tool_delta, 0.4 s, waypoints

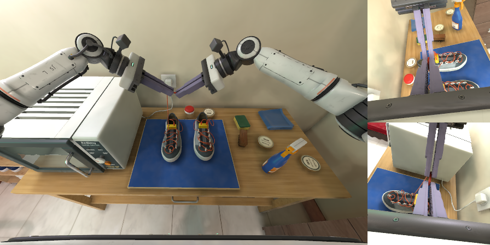R -16 302 417, -79 61 7, -3 -15 99, 5. L -54 291 415, 78 61 12, 3 15 -99, 5. Base. Head 0 49. Camera 609, 0 75 66, 100 0 0

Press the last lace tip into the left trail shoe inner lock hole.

R501499500500500500515 L500500501500500500495 B500500500 E500500
